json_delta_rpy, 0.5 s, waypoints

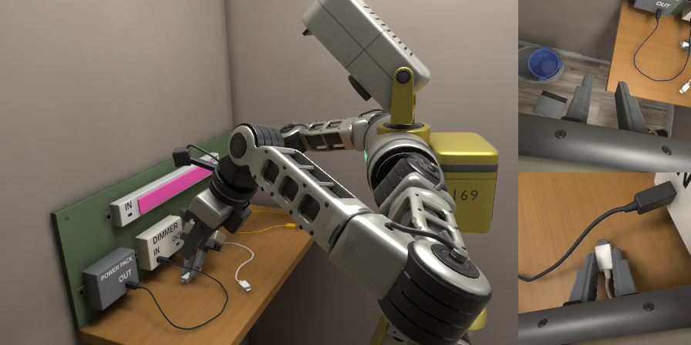R 552 -42 20, 25 62 -74, 93 -37 0, 18. L 389 317 290, 56 -14 -82, -24 -97 0, 28. Base. Camera 147 926 614, 20 -93 -31, -98 -19 -5

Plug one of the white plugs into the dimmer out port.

{"right": {"position": {"x": -12.6, "y": -27.5, "z": 44.5}, "rotation": {"roll": -0.1, "pitch": -0.5, "yaw": -15.0}, "grip": 0.08}, "left": {"position": {"x": -0.2, "y": -0.2, "z": 0.3}, "rotation": {"roll": 0.1, "pitch": 0.0, "yaw": 0.0}}, "base": {"forward": 0.1, "left": 0.0, "turn_left": 0.0}}
